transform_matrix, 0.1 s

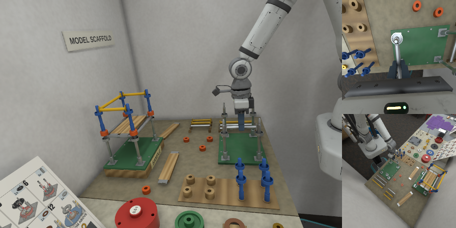R 423 126 959, 0 0 -100, 27 -96 0, 11. Base. Camera 263 864 1317, 50 -79 -35, -86 -49 -14
matrix: 0.964 0.267 -0.003 0.423 0.267 -0.964 -0.002 0.126 -0.004 0.001 -1.000 0.959; gripper: 0.011
base: 0.000 0.000 0.000

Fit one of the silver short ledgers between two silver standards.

matrix: 0.964 0.266 -0.002 0.423 0.266 -0.964 -0.003 0.126 -0.002 0.003 -1.000 0.945; gripper: 0.000
